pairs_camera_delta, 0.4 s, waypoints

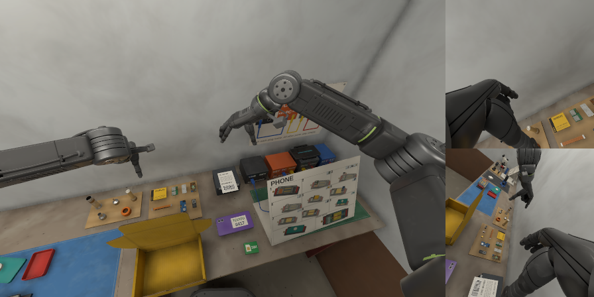R 48 -24 519, 0 69 73, -99 -11 10, 81, tips 13 -10 103, 18 89 104, 3 90 105, -11 90 102, -24 88 86. L -281 49 555, 0 69 72, 44 65 -62, 61, tips 13 11 103, 13 -88 104, 5 -37 63, -9 -34 56, -18 -33 51. Base. Camera 1539, 0 -69 -72

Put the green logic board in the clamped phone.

R: position x=+0 y=+0 z=+1 rotation rx=+0.0 ry=+0.0 rz=+0.0 thumb thumb_x=+0 thumb_y=+0 thumb_z=+0 index index_x=+0 index_y=+0 index_z=+0 middle middle_x=+0 middle_y=+0 middle_z=+0 ring ring_x=+0 ring_y=+0 ring_z=+0 little little_x=+0 little_y=+0 little_z=+0 | L: position x=+0 y=+0 z=+1 thumb thumb_x=+0 thumb_y=+0 thumb_z=+0 index index_x=+1 index_y=-1 index_z=+0 middle middle_x=+0 middle_y=+0 middle_z=+0 ring ring_x=+0 ring_y=+1 ring_z=+1 little little_x=+0 little_y=+1 little_z=+1 | base forward=+0 left=+57 turn_left=-10.3
